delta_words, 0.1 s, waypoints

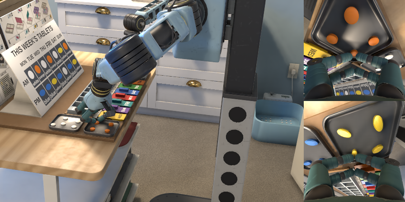R -79 693 1656, -12 96 -25, 90 1 -44, 1, tips 19 -8 109, 19 9 109, -19 7 109, -19 -8 109. L -167 690 1285, -21 92 33, -83 0 -56, 5, tips 19 10 109, 19 -12 109, -19 -7 109, -19 7 109. Base. Camera 1492, 2 43 90, 100 -3 0

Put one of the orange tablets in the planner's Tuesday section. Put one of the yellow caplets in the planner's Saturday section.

R right 0 close 1t500502499i500498499m500500499r500501499 L right 0 close 5t500498500i500503499m500500499r500500499 B501500500
